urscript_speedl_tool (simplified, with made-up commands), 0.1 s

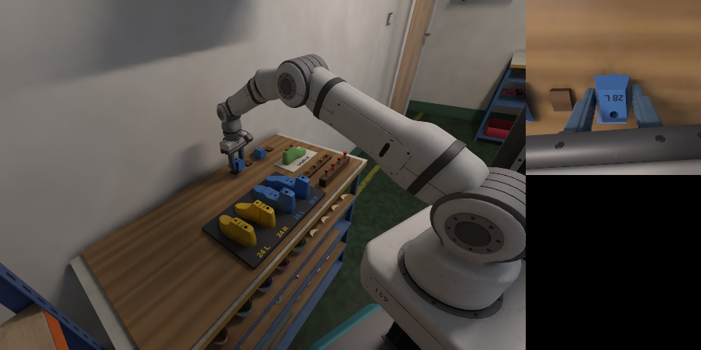R -144 522 809, 0 100 0, -60 0 -80, 41. Base. Camera 589, -5 58 81, 100 8 0

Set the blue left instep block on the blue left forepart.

speedl(in_tool([0.231, 0.075, -0.090, 0.00, 0.00, 0.00]), a=5)
rq_move(197)
set_base([0.000, 0.000, 0.00])
